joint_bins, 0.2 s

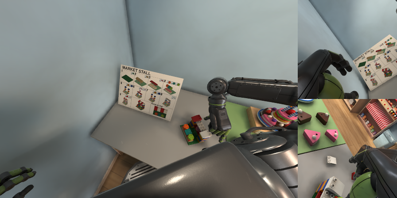R joints 18 96 -37 129 108 -100 -138, 173 -384 167, -1 0 -100, -99 11 1, 71, tips 15 -12 123, 16 105 124, 6 44 77, -10 41 66, -21 39 60. L joints 54 133 -110 135 23 58 29, 198 302 271, 55 -54 -64, -45 46 -77, 42, tips 15 -18 124, 24 -76 126, 6 -75 125, -10 -40 66, -21 -39 59. Torso joints 412. Base. Head -19 51. Camera 91 -25 636, 60 -21 -77, -32 -95 0

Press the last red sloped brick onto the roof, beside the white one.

128 128 128 128 128 128 128 191 128 128 128 128 128 128 128 128 127 128 128 128 128 128 128 128 128 128 128 128 128 128 113 128 128 128 128 128 128 128 128 128 128 128 128 128 128 128 128 128 128 128 128 128
